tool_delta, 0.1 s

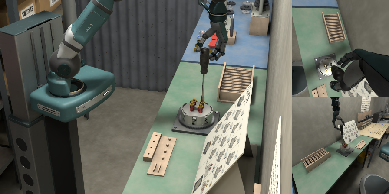R 208 739 1592, -57 80 -18, 76 60 24, 54, tips 15 13 124, 24 81 125, 7 81 125. Base. Camera 1041, -1 50 86, 100 2 0

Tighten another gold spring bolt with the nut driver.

R501500500500466455501t500501500i500501500m500500500 B500500500
